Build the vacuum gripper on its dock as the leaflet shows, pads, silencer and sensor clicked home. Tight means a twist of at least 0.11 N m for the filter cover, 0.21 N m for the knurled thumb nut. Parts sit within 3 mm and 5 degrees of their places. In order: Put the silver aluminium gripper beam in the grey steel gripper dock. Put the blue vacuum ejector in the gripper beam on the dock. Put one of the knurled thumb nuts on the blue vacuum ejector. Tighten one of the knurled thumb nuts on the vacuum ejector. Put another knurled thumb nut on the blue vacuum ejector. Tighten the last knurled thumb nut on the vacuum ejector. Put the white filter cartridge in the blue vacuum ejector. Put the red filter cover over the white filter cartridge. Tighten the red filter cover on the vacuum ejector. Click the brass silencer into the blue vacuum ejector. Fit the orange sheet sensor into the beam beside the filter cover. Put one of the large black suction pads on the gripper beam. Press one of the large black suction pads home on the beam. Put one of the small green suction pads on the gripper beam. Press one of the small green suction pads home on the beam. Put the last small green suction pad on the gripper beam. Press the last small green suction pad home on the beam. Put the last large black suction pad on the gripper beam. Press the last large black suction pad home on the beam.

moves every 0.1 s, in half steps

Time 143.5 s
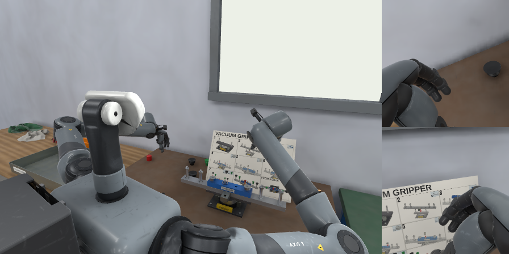C518 R568588451462579548579501562038t517519623i526574625m506574624r487540567e576599336 L460623524514599498479501402052t517488623i527419625m506419625r487459567e377566444

L425526569502480508500
L425524569500480508500
L423530569500480508500
L425530569500480508500
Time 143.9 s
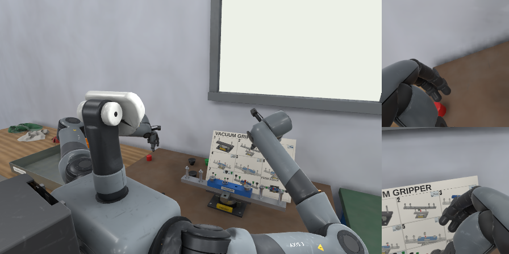C518 R568588451462579548579501562038t517519623i526574625m506574624r487540567e576599336 L441630542507600500495500400052t517488623i527419625m506419625r487459567e379568447

L427534568500480508500
L430536565500480508500
L438536557500482506500e534516523
L451536546500484506500
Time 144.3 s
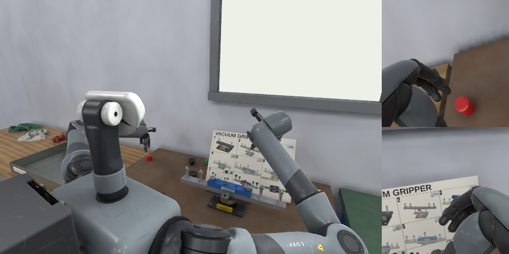C518 R568588451462579548579501562038t517519623i526574625m506574624r487540567e576599336 L427637554502600499508499400052t517488623i527419625m506419625r487459567e386572451

L471528530501490504500
L487526512
L497514503502498501500
L500504500
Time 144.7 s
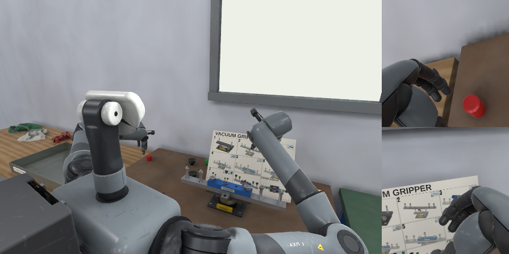C518 R568588451462579548579501562038t517519623i526574625m506574624r487540567e576599336 L422643560500600500515500401052t517488623i527419625m506419625r487459567e389575454

hold
hold
hold
L497500497 B502500500
